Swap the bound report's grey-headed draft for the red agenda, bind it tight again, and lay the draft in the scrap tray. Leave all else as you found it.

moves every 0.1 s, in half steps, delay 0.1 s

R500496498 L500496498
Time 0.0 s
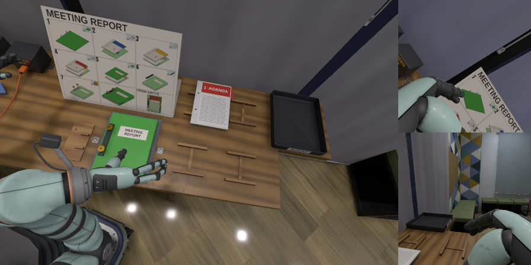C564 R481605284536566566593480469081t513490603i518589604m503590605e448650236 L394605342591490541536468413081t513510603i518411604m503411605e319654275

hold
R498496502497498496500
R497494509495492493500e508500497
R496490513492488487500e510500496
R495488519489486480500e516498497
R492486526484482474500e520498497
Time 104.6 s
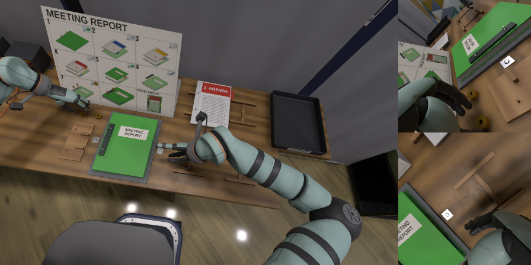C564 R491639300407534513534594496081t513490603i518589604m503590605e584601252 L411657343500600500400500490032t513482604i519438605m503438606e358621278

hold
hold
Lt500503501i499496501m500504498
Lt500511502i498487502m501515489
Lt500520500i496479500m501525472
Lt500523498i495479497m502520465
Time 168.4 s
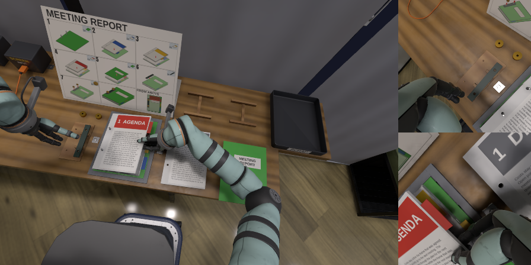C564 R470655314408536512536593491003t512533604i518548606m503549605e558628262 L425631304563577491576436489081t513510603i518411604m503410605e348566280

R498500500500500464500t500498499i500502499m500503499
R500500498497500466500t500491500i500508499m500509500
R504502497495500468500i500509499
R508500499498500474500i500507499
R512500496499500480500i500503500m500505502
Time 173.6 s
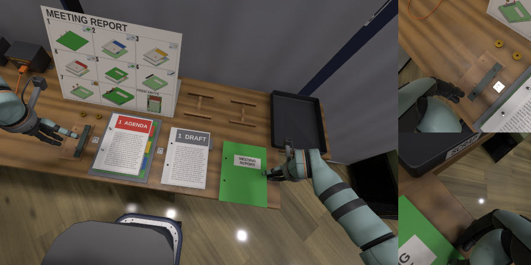C564 R581663290445583508582555489020t513523604i517556605m504556605e596585220 L425630304563577491576436489081t513510603i518411604m503410605e348566280

R484502499
R482500501500500500500m499500501
R486500500m499501501
R490500500
Rm500502501
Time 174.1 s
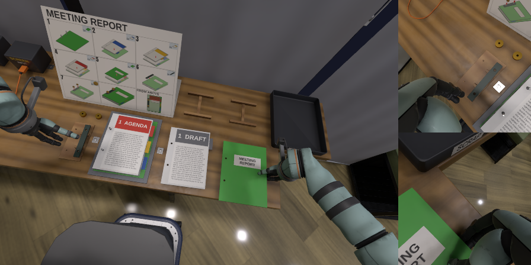C564 R578663290446584507583554489020t513523604i517555605m503555605e596586221 L425631304563577491576436489081t513510603i518411604m503410605e348566280

R496500499
hold
Ri501501501
Rt500501501i500500501m500499501
Rt500504500i500496500m500496500
R497500496i500495500m500495500
R497498496500500502500t500505500i500495500m500495500
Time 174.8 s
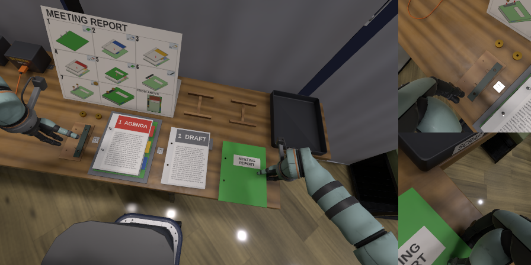C564 R577664290446584507583555489015t513525604i518552605m503551605e596586221 L425631304563577491576436489081t513510603i518411604m503410605e348566280

Rt500499500i500501500m500495500
R499496496501500504500i500501500m500495500
R499496496501500506500m500495500
R499496496502500510500t500502500i500499500m500499500
R498496498503500516500t500507499i500496499m500499499
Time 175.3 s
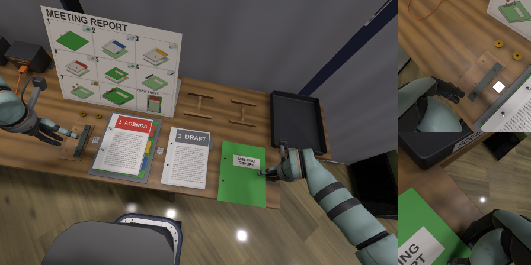C564 R577663290443582508581558489013t513523605i518552606m503546606e596586220 L425630304563577491576436489081t513510603i518411604m503410605e348566280

R498496498504500522500t501510498i500494498m500499498
R498496498504500524500
R500496498504500524500t501507498i500495499m501496499
R500496498504500526500t500505499m501496499
R498494498505500528500
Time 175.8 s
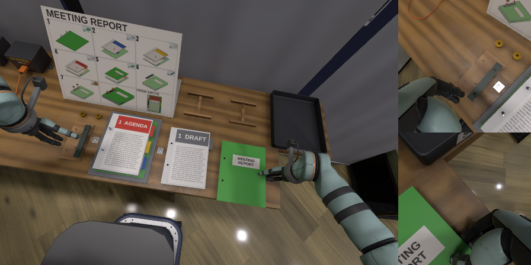C564 R576663290425565510565576491003t513531604i518547604m504545605e596587217 L425630304563577491576436489081t513510603i518411604m503410605e348566280

R498494498505500528500t500504499m500496498
R498492498505500528500t500505499
R498492498505500528500
R498492498504500522500m500496499
R498492498503500516500i500498500
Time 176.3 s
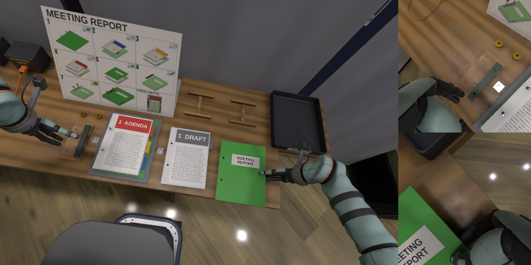C564 R576661290412545512545589494001t513532604i518545604m504544605e596590216 L425630304563577491576436489081t513510603i518411604m503410605e348566280

hold
Rt500506498
Rm500496498
hold
Rt500505499m500496499
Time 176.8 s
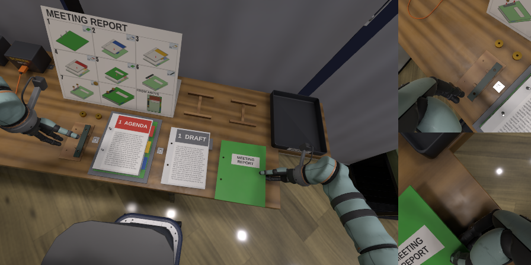C564 R575660290409541513540591495000t513532604i518544604m503543605e596591216 L425630304563577491576436489081t513510603i518411604m503410605e348566280

R500496498501500504500t500502500m500499500
R500494498499500508500t500499500i500501500m500501500
R500490498500500514500
R498486498503500518500t500498499i500502500m500502499
R498486500503500520500t500497500i500503500m500503500
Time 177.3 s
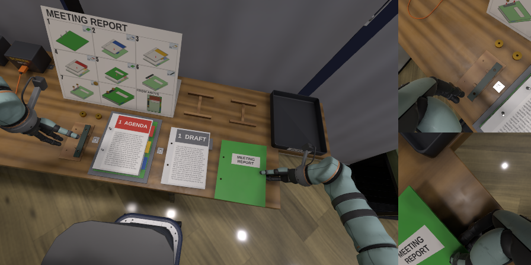C564 R575659290406533513533594495002t513530604i518545605m503545605e595593217 L425630304563577491576436489081t513510603i518411604m503410605e348566280

R498486500504500522500t500496500i500505500m500504500
R498488498503500518500t500498500
R498492498502500512500
R498494498501500506500
R500494498500500502500
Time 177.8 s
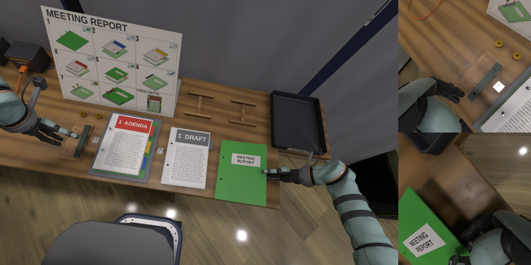C564 R575656290402517513517598498010t513527604i518550604m503549605e595596217 L425630304563577491576436489081t513510603i518411604m503410605e348566280

R500496498
hold
Rt500499501i500502501m500499500
R498498498t500503501i500498501m500495500
R498500498i500497501
R500500498t500505500i500495500m500494500
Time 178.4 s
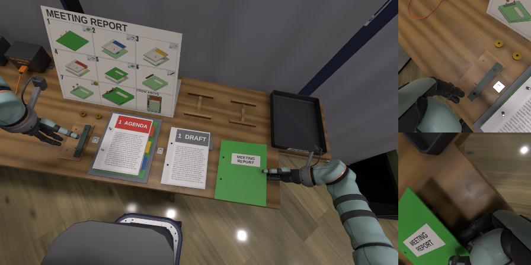C564 R575656290402517513517599498010t513527604i518551605m503548606e595597218 L425630304563577491576436489081t513510603i518411604m503410605e348566280

R500502498t500506500i500494500
Rt500505500i500494500
R498500498t500503499i499498499m501497499
Rt502516493i499490495m501492496
Rt504527485i498482490m501488493
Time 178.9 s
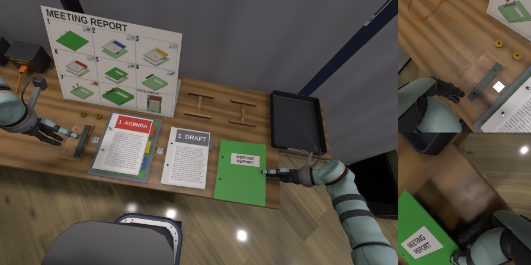C564 R575658290402517513517598498000t513532605i518544606m503544606e595597218 L425630304563577491576436489081t513510603i518411604m503410605e348566280

Rt505533480i498480487m501486491
Rt504531481i498481488
Rt504532481i498480488m500486492
hold
Rt504531482m501486492
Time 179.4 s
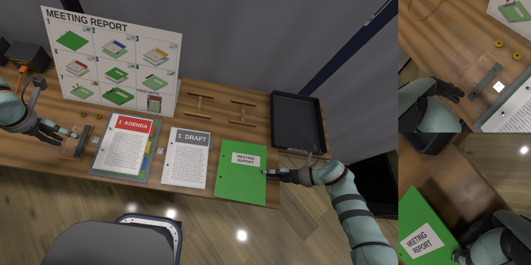C564 R575658290402517513517598498000t513534604i517543605m503543605e595597218 L425630304563577491576436489081t513510603i518411604m503410605e348566280

R500492498500500502500
R500484498501500506500
R498474498501500508500
R498464498502500510500
R500464498502500512500
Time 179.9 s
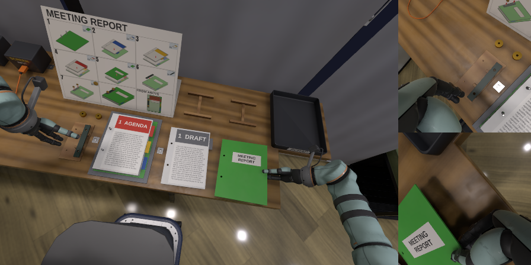C564 R575654290402513513513599498000t514534604i517543605m504542605e595596218 L425630304563577491576436489081t513510603i518411604m503410605e348566280

R500472498502500510500
R498482498501500506500
hold
hold
hold
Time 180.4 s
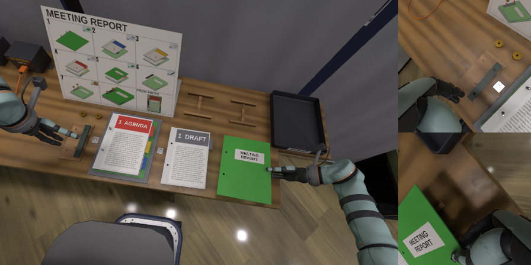C564 R576649290401507513507600499000t514534604i517543605m504542605e595595217 L425630304563577491576436489081t513510603i518411604m503410605e348566280

R484494501
R468492505502498498500
R447490511503496495500
R427488514505494493500
R414488518505494493500
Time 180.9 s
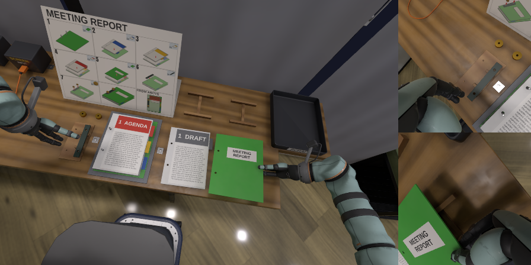C564 R567648292401509511509600501000t514534604i517543605m504542605e595595217 L425630304563577491576436489081t513510603i518411604m503410605e348566280

R408490519503496495500
R404492520502498498500
R402494520
R402496520502500500500
R400496520
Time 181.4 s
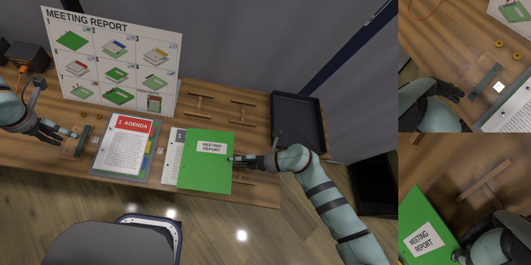C564 R538647299401512508513599504000t514534604i517543605m504542605e594600222 L425631304563577491576436489081t513510603i518411604m503410605e348566280

R400496520
R400496522e479544546
R402496522t502531481i498480489
R402496520
R402496520
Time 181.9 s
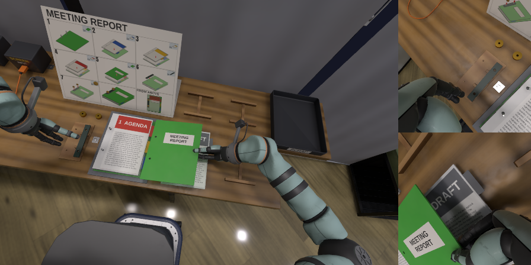C564 R513647304401512508513599504000t513534604i518544605m504542605e589609232 L425631304563577491576436489081t513510603i518411604m503410605e348566280

R402498520
R402496520
R404496518
R415498516500500498500
R431500513499500496500t503531482m501485491
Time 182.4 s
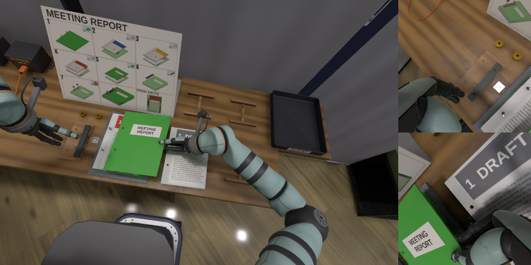C564 R486647310401513508513599504000t513534604i518544605m504542605e578617249 L425631304563577491576436489081t513510603i518411604m503410605e348566280

R449502508499502496500
R464504504499500494500
R478502500
R488500500499500496500
hold
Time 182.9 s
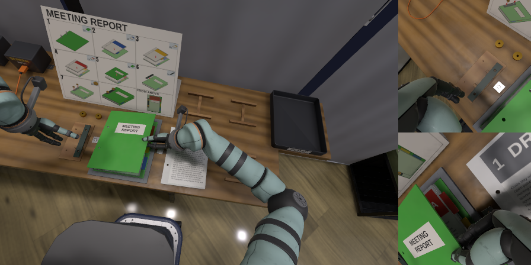C564 R474649312402517508517598503000t513534604i518544605m503542605e569619259 L424631304563577491576436489081t513510603i518411604m503410605e348566280

R500498498
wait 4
R502496498
hold
hold
R502498498t502531482i498481490
hold
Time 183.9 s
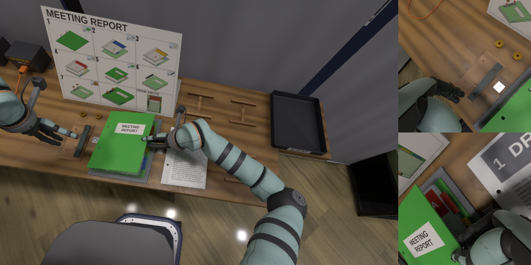C564 R474649313402518508518598503000t513534604i518544605m503542605e569619260 L424631304563577491576436489081t513510603i518411604m503410605e348566280

hold
Ri498480489
hold
hold
hold
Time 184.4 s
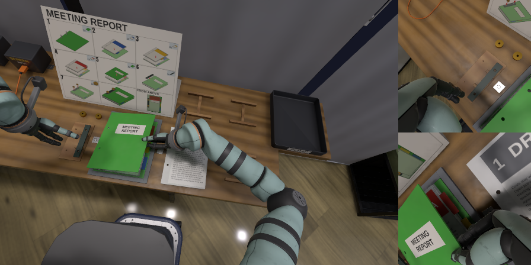C564 R474649313402518508518598502000t513534604i518544605m503542605e569619259 L424631304563577491576436489081t513510603i518411604m503410605e348566280

hold
hold
R500498498504500499500
R502500500
R502502500506500501500
R502504500508500501500
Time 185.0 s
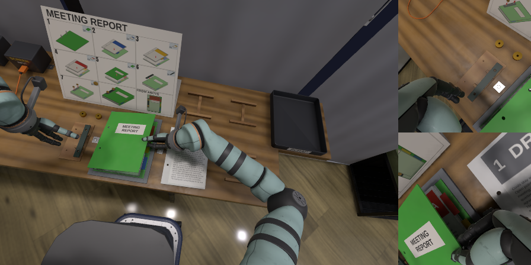C564 R475649313402518508519598505000t513534604i518544605m503542605e569619259 L424631304564577491576436489081t513510603i518411604m503410605e348566280

R502502500506500499500
R502500498504500499500
R500500498
hold
hold
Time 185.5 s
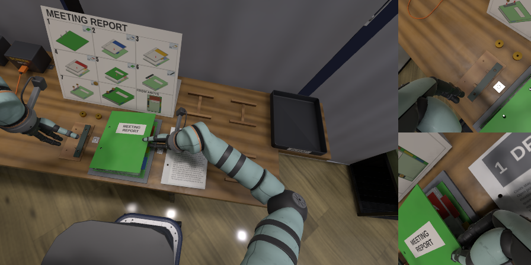C564 R475651313402518509519598509000t513534604i518544605m503542605e569620258 L424631304563577491576436489081t513510603i518411604m503410605e348566280

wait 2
R500496498502498500500
R499494496504498499500
R499496496506500499500
R499498496
R499502496502500502500
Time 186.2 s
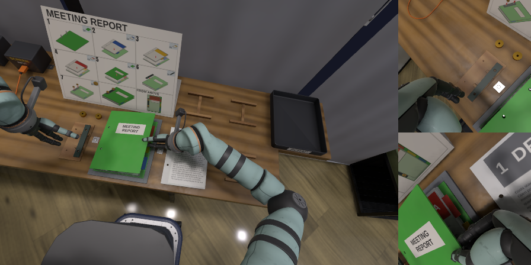C564 R474650313402519509520597512000t513534604i518544605m503542605e569620258 L424631304563577491576436489081t513510603i518411604m503410605e348566280

R500506498
R502506498
R502504498
hold
hold
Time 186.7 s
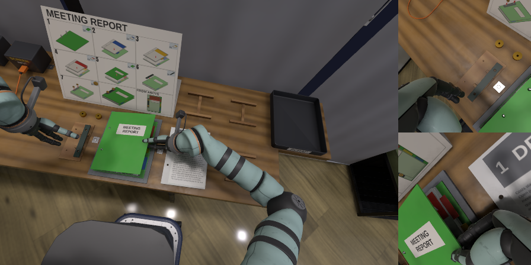C564 R475652313402518509519597512000t513534604i518544605m503542605e569621257 L424631304563577491576436489081t513510603i518411604m503410605e348566280

Rt501531482i497481490m502485490
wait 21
R500500498
R500504498
R500504498
R500504498
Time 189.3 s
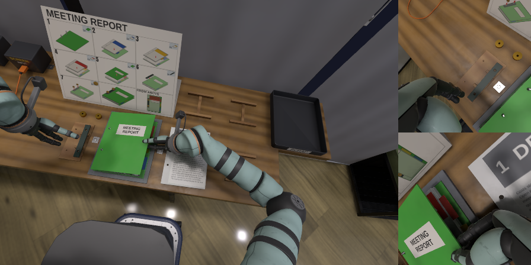C564 R474653313402518509519597512000t513534604i519544605m503542605e569621257 L424631304563577491576436489081t513510603i518411604m503410605e348566280

hold
R502498498
hold
hold
R500496498497502494500t500526487i498485493m502488493
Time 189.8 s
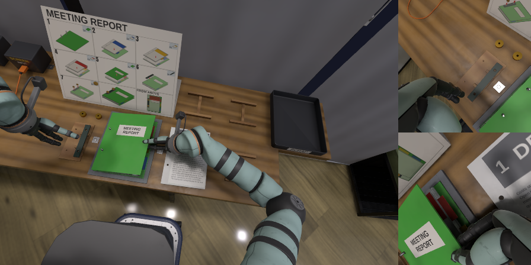C564 R475654313402518509519597512000t513534604i519544605m503542605e569622257 L424631304563577491576436489081t513510603i518411604m503410605e348566280

R498496498492504487500t499510496i499494497m501495497
R496498499487506480500t500499500i501500500m500501500e484484529
R496498499484510474500i501501500m500501500
R494498499483510470500t501498500i501502500m500501500
R494500499485508470500t500498500i500502500m500501500
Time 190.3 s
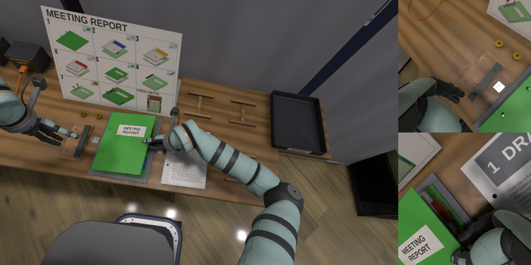C564 R474655313408538512538592499001t513532604i518546605m503544606e565616265 L425631304563577491576436489081t513510603i518411604m503410605e348566280

R496502499489506467500t500495500i501505500m500505499
R498502498493502467500t500493500i500507500m500511499
R502502498495500468500t500495500m500511499
R506502497497500470500t500498500i499503500m501508499
R508502497498500476500i499501500m501501500
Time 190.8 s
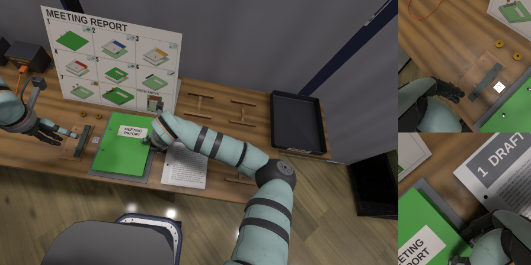C564 R474657313424564511564577491016t513526604i518553605m503556605e557606276 L424631304563577491576436489081t513510603i518411604m503410605e348566280

R510500498497500484500m501498500
R512500496498500490500m500497501
R513498496499500492500
R515490495
R517484493
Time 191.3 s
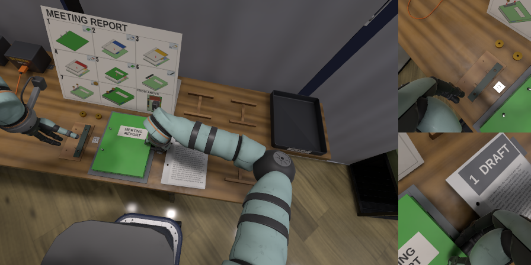C564 R477658313431572510571570490015t513526604i518553605m503554605e556603278 L424631304564577491576436489081t513510603i518411604m503410605e348566280

R513472490500500502500
R499462484501500506500
R479462471502500510500
R459464460502500514500
R450464455501500518500
